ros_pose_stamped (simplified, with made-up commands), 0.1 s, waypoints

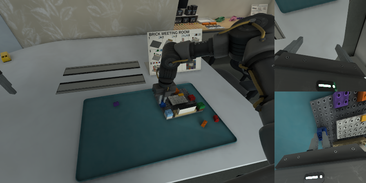R 547 -270 51, 0 0 -100, 1 -100 0, 14. L 449 320 307, 0 0 -100, -90 43 0, 110. Base. Camera 128 -20 581, 69 -18 -70, -25 -97 0
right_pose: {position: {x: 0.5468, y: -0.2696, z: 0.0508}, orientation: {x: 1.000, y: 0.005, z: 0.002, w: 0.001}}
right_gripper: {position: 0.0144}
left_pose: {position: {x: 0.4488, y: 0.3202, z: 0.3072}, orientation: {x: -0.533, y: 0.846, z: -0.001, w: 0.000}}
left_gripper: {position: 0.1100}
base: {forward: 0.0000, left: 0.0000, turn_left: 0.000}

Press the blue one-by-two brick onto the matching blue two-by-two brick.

right_pose: {position: {x: 0.5471, y: -0.2694, z: 0.0477}, orientation: {x: 1.000, y: -0.002, z: -0.002, w: -0.001}}
right_gripper: {position: 0.0264}
left_pose: {position: {x: 0.4497, y: 0.3201, z: 0.3068}, orientation: {x: -0.531, y: 0.847, z: 0.000, w: 0.000}}
